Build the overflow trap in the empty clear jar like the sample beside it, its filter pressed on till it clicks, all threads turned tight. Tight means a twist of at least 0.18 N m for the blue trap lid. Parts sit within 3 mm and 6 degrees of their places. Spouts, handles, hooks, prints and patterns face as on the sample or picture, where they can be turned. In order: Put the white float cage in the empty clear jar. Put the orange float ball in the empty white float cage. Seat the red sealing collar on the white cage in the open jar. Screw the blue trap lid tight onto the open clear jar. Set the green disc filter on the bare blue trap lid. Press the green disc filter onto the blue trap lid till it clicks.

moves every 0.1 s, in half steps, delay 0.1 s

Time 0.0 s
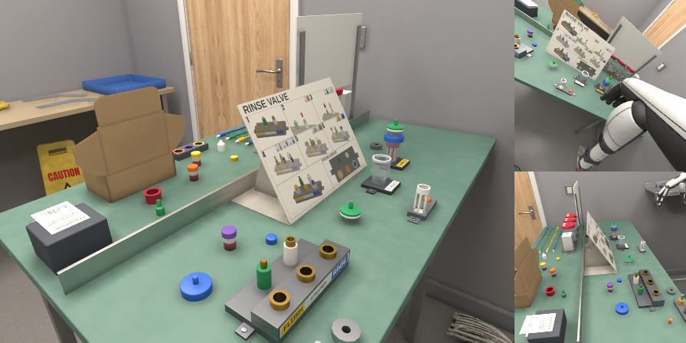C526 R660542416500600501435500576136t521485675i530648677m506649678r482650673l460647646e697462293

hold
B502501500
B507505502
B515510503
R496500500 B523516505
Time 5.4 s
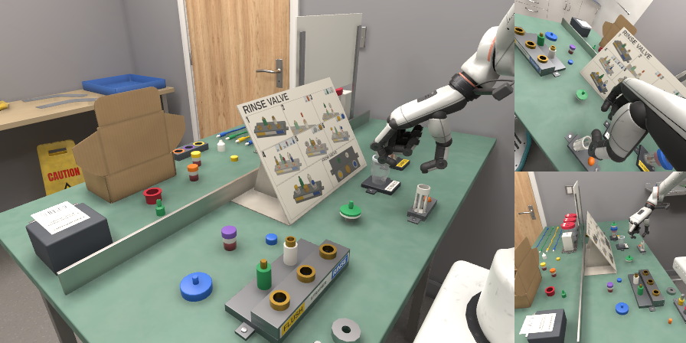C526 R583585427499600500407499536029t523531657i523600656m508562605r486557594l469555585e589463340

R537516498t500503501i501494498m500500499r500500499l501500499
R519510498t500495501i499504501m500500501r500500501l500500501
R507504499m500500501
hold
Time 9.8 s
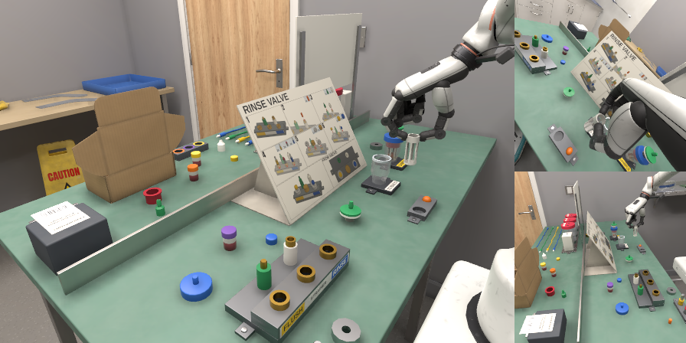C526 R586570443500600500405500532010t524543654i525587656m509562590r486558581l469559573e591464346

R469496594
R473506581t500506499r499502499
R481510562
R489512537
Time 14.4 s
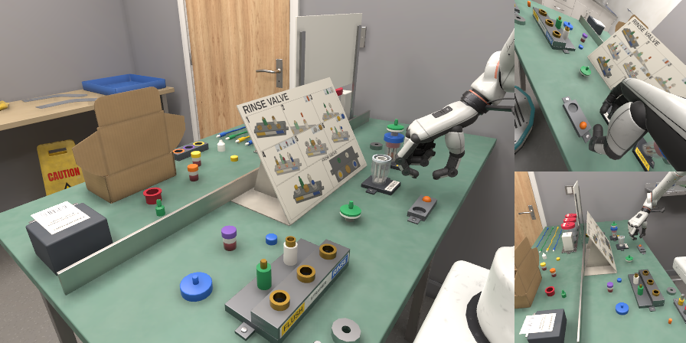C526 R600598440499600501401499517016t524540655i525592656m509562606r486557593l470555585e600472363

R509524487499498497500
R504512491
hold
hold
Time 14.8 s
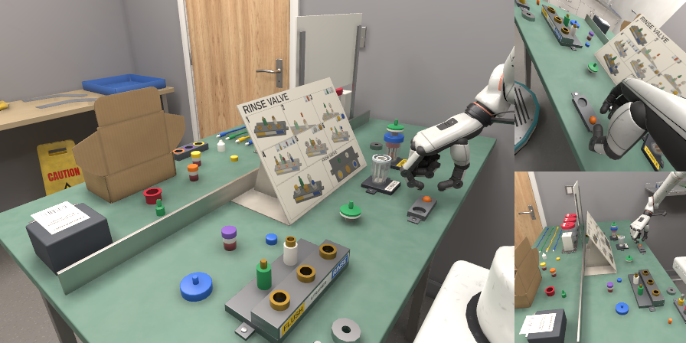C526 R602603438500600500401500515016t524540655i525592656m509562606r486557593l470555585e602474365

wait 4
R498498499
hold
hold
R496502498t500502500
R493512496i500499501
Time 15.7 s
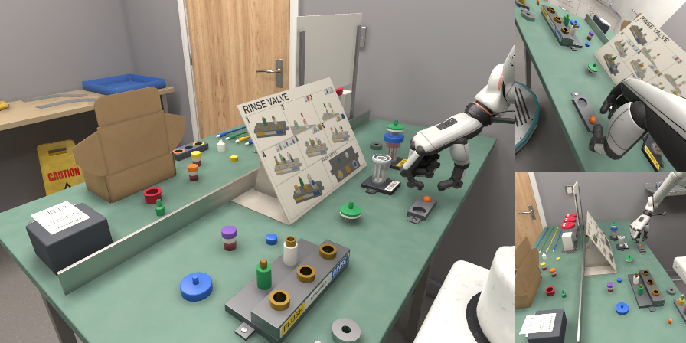C526 R602603438500600500401500515016t524540655i525592656m509562606r486557593l470555585e602474365

R490522493t501509497i501493497m500500498r499500499l500500498
R492524494t500502500i500498500m499500500r499500500l501500500
R494522495t500503499i500496499m500500499
R497520496t501514494i502486494m500500497r500501497l501501498
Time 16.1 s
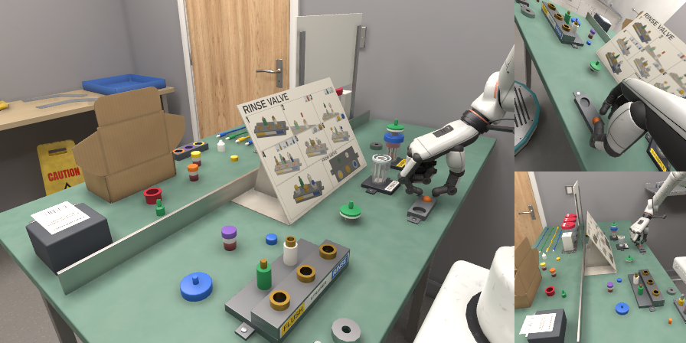C526 R601607437500600500401500515009t525546654i525589655m509562605r486557593l470555584e603474367

R498514499t500498500i500500501m500500501r500500501l500500501
R498506499t501509497i502491497m500500499r500500498l500500498
Rt500496503i499506504m500500502r500500502l500500502
Rt500496503m500500501r500500501
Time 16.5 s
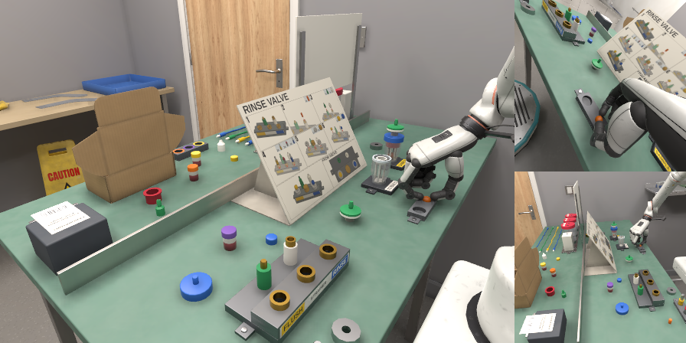C526 R601610437500600500401500515004t525548653i526583654m509562604r486557592l470555583e603476368

Ri498506503
Rt499496502i498505503
hold
Rt499497501i498505502
Ri499505502
Rt500503501i500500502
Rt500506500i500496501
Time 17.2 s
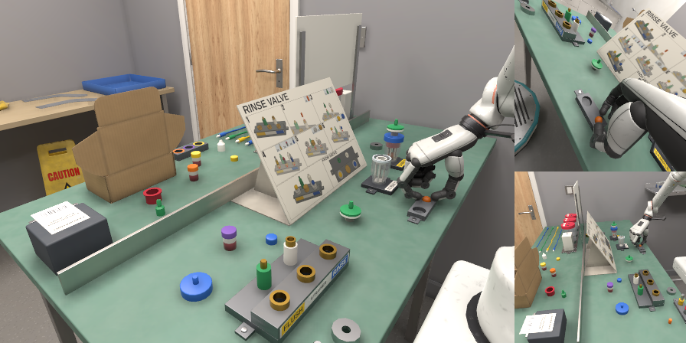C526 R600610437500600500401500515009t524545655i525588656m509562605r486557594l470556585e603475368

hold
R501504498t500500499i500495500
Ri500495500
hold
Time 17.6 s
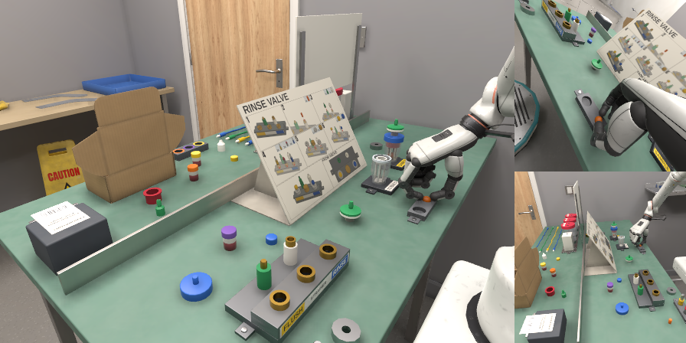C526 R600610437500600500401500515004t524548655i525584656m509562605r486557594l470556585e603475368

Ri500501501
Rt501505498i500498499m500500499r500500499l500500499
Rt501509497i501495498m500500496r500500496l501500496
Rt501511496i501492496m500499495
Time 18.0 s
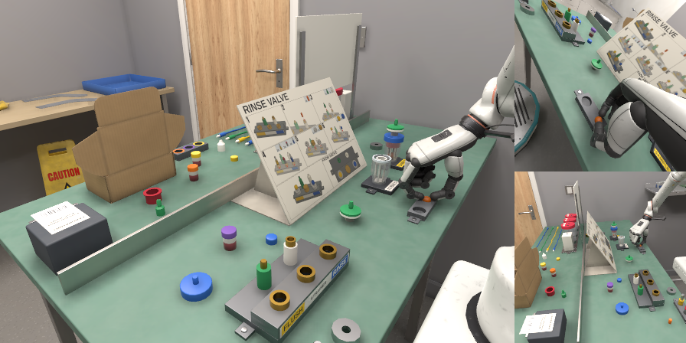C526 R600610437500600500401500515004t524547654i526582656m509562605r486557594l470556585e603475368

R501500498m500500495r500500496l501501496
R499494497t502511496i502491496m500500495r500500496l501501496
R499486497m500500496r500501496
R498478499t501508497i501493497m500500496r500501496l501501497
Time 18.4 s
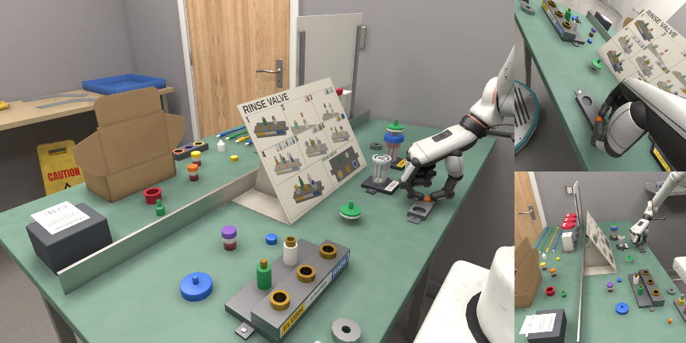C526 R600609437500600500401500515003t524548655i526582656m509562599r486557588l470557580e603475368

R497468501t500505498i500495498m500500496r500501496l500501497
R493450510m500500496r500501496l500501497
R487432518m500500496r500501496l500501497
R479420525t501505498m500501497l500501497
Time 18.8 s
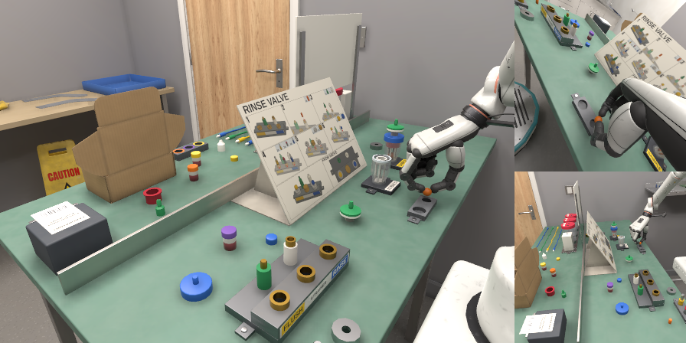C526 R600602438500600501401500515003t524548655i526582657m509562593r486558583l470558576e601473364

R472418535t501506497i501494497m500501497r499502498
R463428548t501507497i501493497m500502498r499502498
R453446559t501508496i501492496
R446470569t501509496i502491495r500502499
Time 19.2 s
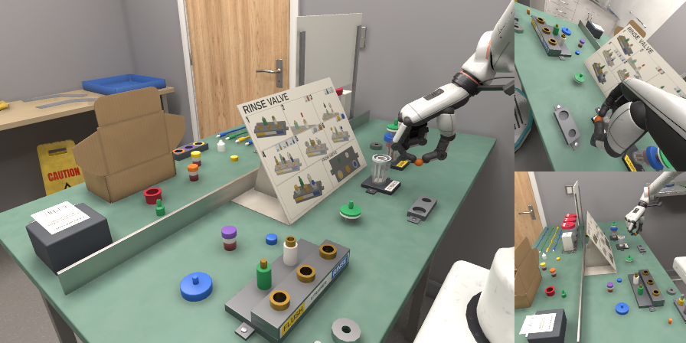C526 R594585446500600501401500515003t524548655i526582657m509563590r486560580l469559573e597470361

R446494569i501492496
R453506559i502491495
R465510543t501510496i502490495
R479510525
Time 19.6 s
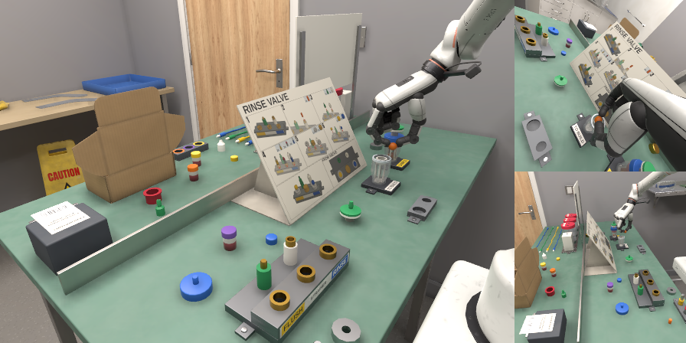C526 R582582461501600499401501515004t524548655i526582657m509564589r486561580l469559573e594475370

R489510513
Rt501509496i501491496
R499502497t501506497i501494497m500500499r499500499
Rt501505498i501495498
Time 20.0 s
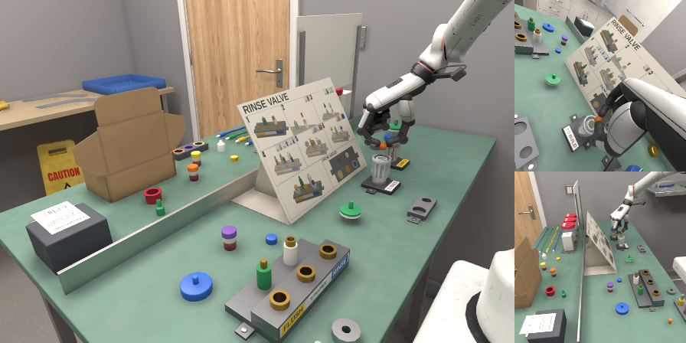C526 R579583465500600500401500515004t524548655i526582657m509564589r486561580l469559573e594477373

hold
hold
R501512498
R501524498
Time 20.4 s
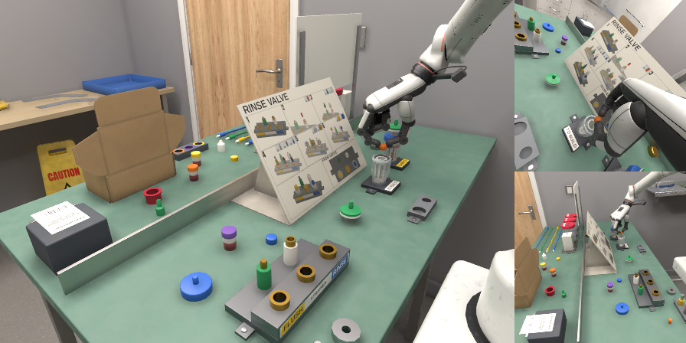C526 R579584464500600500401500515004t524548655i526582657m509564588r485561579l469559572e594476373

R500528500
R500522500
R499518497
R499514497
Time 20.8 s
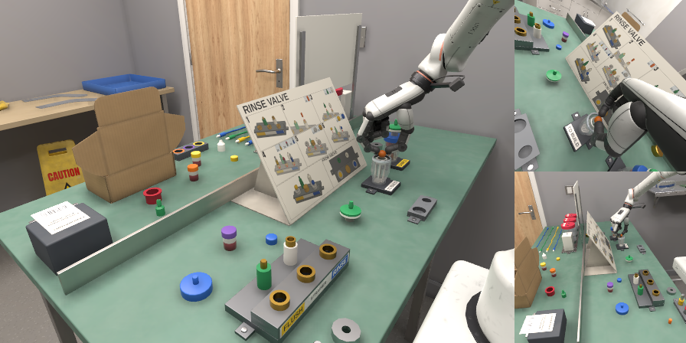C526 R579589465500600500401500515004t524548655i526582657m509564588r485561579l469559572e594478375

R499508497
hold
hold
R501498498500502500500t500503499i500496498
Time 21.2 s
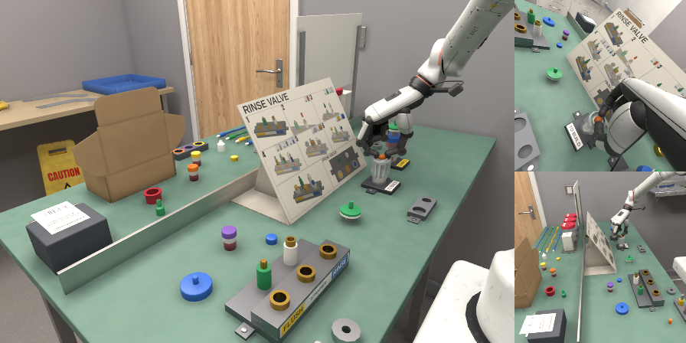C526 R579591465500600500401500515004t524548655i526582657m509564588r485561579l469559572e594479376

R501498498500504500500t500501499i500499499l500501500
R499498497500506500500t500499500i500501500l500500501
Ri500502500l500499500
R499498497500504500500t500497500i500503500l501499500
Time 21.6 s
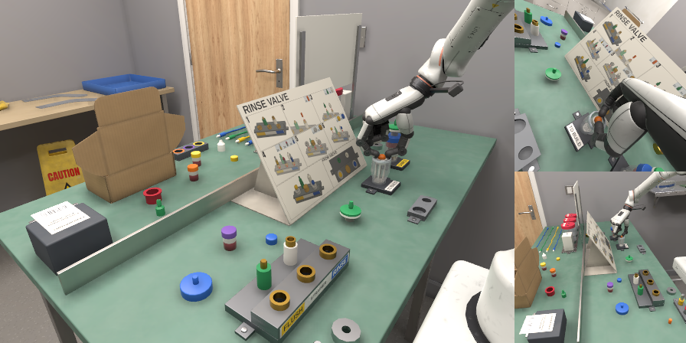C526 R579591465500600500402500518004t524548655i526582656m509564588r485561579l468560572e594478375

R501496498500504500500t500494500i499508500m500498507r500499502l502497503
R501478498i499508500m500497510r501497509l501499504
R498458499501502498500m500499512r500498506l501498508
R498452499m499500509r500499504
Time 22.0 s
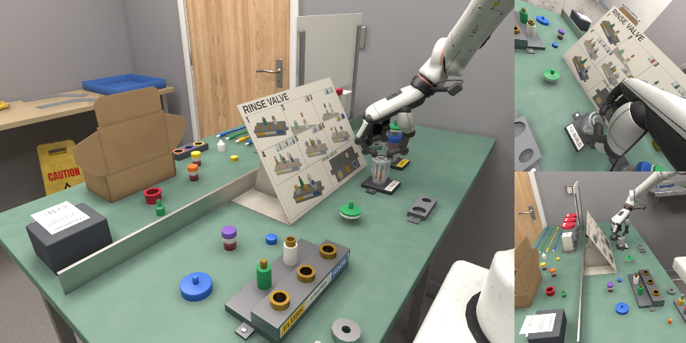C526 R579590465500600500402500520012t524543655i525589657m509561594r486559582l469557575e594477374

R499458497500500500500m499501507r500497505l501499503
R501474498l501500502
Rr500498504l501500502
Rr500500502l500500502
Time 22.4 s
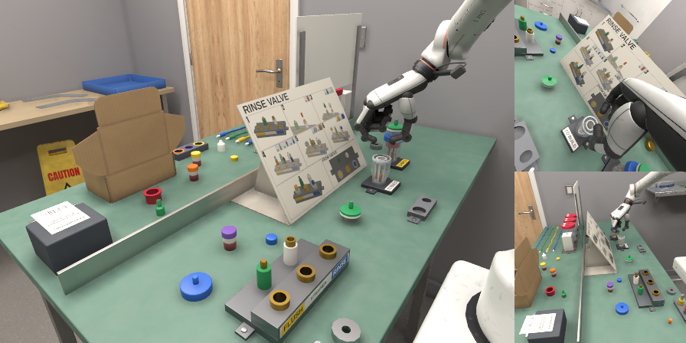C526 R580581465500600500402500521014t524541655i525592657m509562604r486556590l469556581e593475371

Rm500500501r500501502l500500503
hold
Rt500497505i499506507m500500506
Rt500482517i499522519m499505529
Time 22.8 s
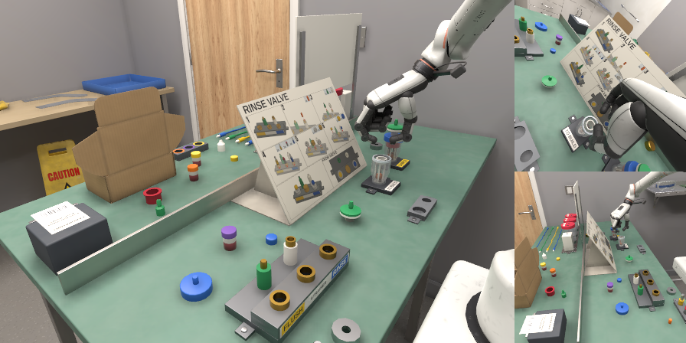C526 R580581465500600500402500521014t524541655i525592657m509561605r486556593l469556584e593475371

Rt500463522i502541521m498535560
R499498497t499456515i505545511m497567562r500501501
Rt498461503i505530501m499579540
Rt497478498i508512499m503549512
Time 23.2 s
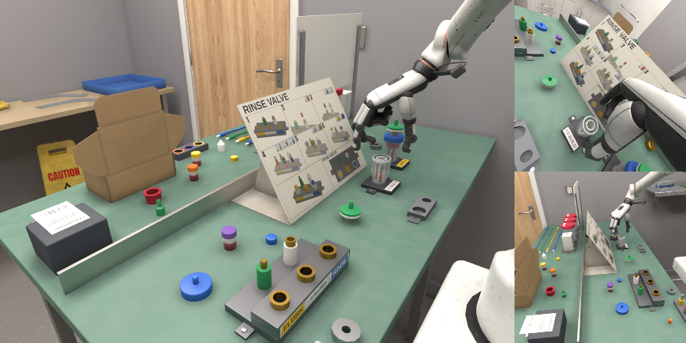C526 R579581465500600500402500521103t524500678i527639679m506609673r486557593l469556584e593475371

Ri506506499m503526501
hold
hold
R489488486t500510501i500492501m500489500
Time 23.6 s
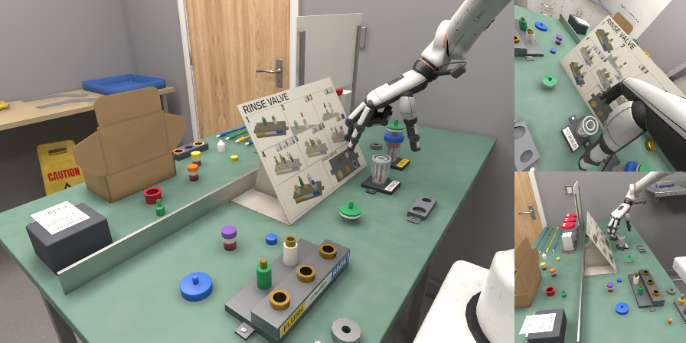C526 R579581465500600500402500521136t521484675i534648677m509648677r486557594l469556584e593475371

R478480471t500515501i500486501m500487500
R460474449t500515501i500486501m500487501
R446472433t500512500i500489500m500489501
R435476423t500513500i500489500m500488500
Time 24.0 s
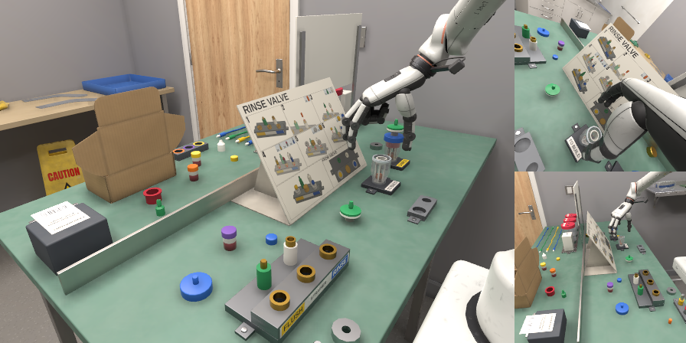C526 R573577457500600500402500521113t521500677i533634678m509634678r486557594l469556584e591471364

R429484422t500513500i500490500m500489500
R425490421t500512500i500489500m500488500
R425492422t500511500i500489500m500488500
R424494424t500510500i500489500m500488500
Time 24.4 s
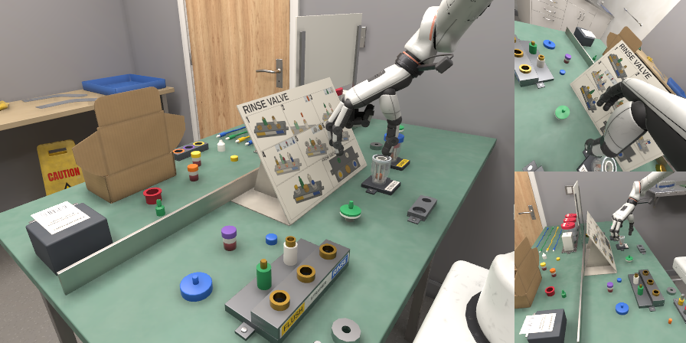C526 R557574440501600501402501521084t521515677i533620678m509619678r486557594l469556584e585464348

R423496426t500509500i500489500m500495500
R425498427499506502500t500502500i500495500m500495500
R425498427499514502500t500502500i500496500
R425498427499524502500t500503499i500497499m500496499
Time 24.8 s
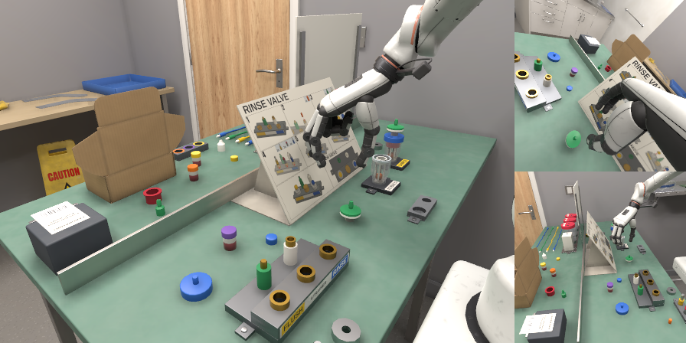C526 R540574424501600500403501524065t521524677i533609678m508610678r486557594l469556584e583461332

R421498430499532502500t501518497i499490498m500491497r500500497l501500497
R423498439501532503500t500502500i500499500m500498500r499500500l501500500
R426498448501530503500t500496501i501503501m501502501r500500501
R433500460499526502500i501505501
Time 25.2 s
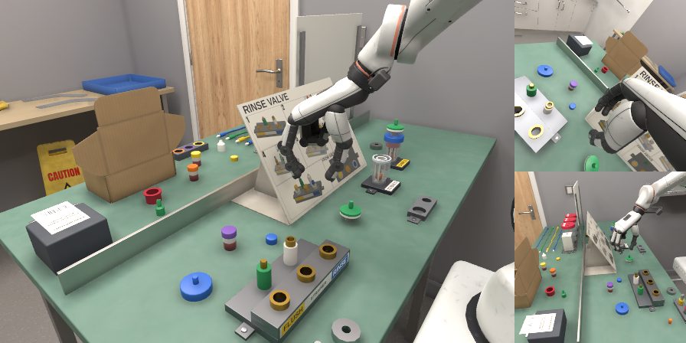C526 R523574409501600500411501546051t521532676i533604678m508604677r486557593l470556583e586462315

R440500472499522502500
R443498481501520503500t500499500
R444498483502520501500
R443500489502518501500
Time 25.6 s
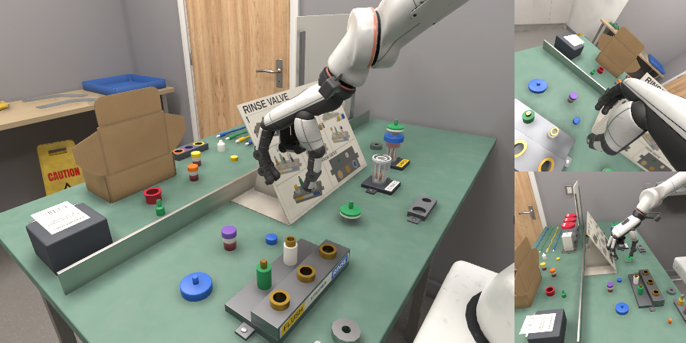C526 R510574403501600500420501560061t521525677i534607678m509608678r486557594l470556584e591462312

R445500495501518503500
R445500498499518502500
R445500499499518502500
R441500506501520503500
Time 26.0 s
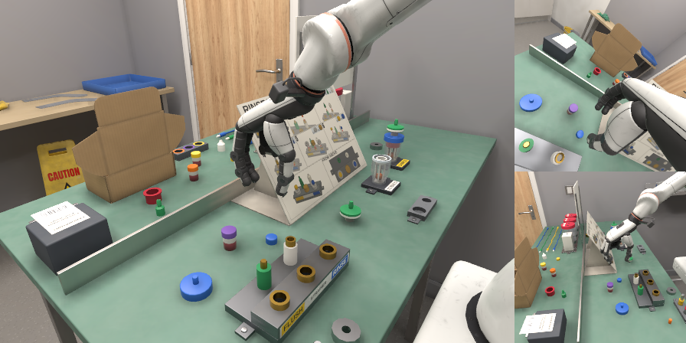C526 R497574402501600500429501571061t521525677i534607678m509608678r486557594l470556584e589461318

R437500514502522501500
R433502518502524501500
R424502532502528501500
R415502545502532501500
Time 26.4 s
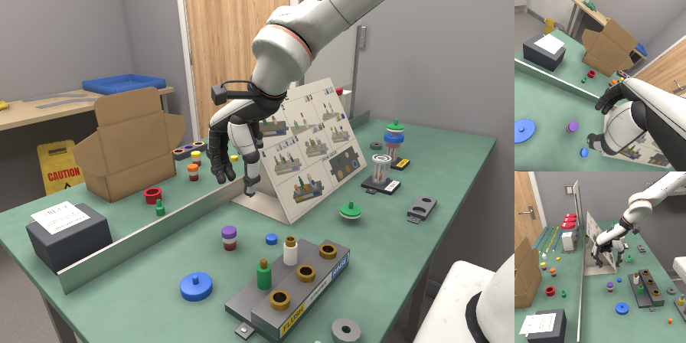C526 R483575405501600500443501582061t521525677i534607678m509608678r486557594l470556584e580461326

R412504557501534503500
R416506561501534503500
R419506565502536501500
R419506565504536502500
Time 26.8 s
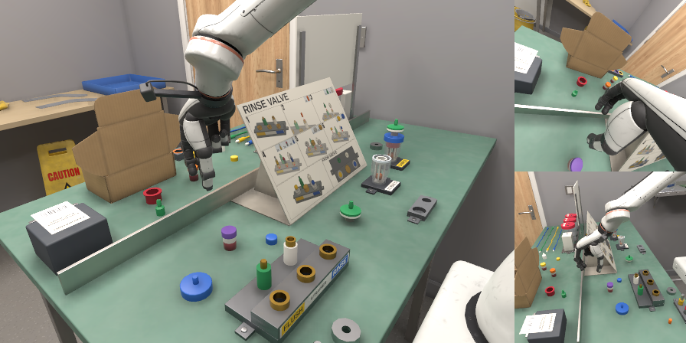C526 R463576418501600499466501594061t521525677i534607678m509608678r486557594l470556584e560465338

R420510567504534502500
R422512566502534501500
R426518564502534501500
R430522561502532501500
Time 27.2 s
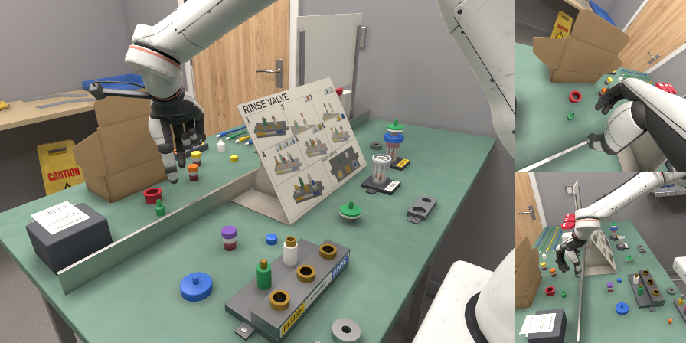C526 R445579432501600499492501600061t521525677i534607678m509608678r486557594l470556584e539477350

R438526554502528501500
R450530547504526502500
R455534542504524502500
R461544539502520501500
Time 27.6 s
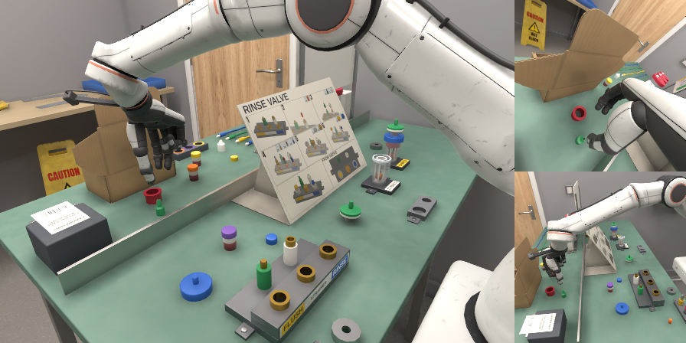C526 R431585444501600500514500599061t521525677i534607678m509608678r486557594l470556584e521497359

R467554535502516501500
R479544525
R488524514501502503500
R496504507
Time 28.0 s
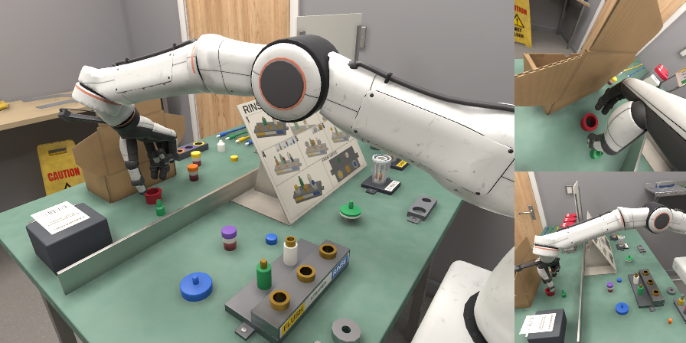C526 R424595450501600500524500597061t521525677i534607678m509608678r486557594l470556584e511519365

hold
R503498499
hold
hold
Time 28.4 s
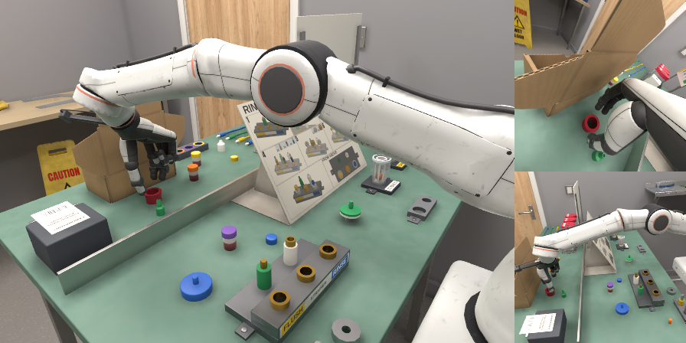C526 R424596451500600500524500597061t521525677i534607678m509608678r486557594l470556584e510521366

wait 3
R504496502
R505496503
hold
hold
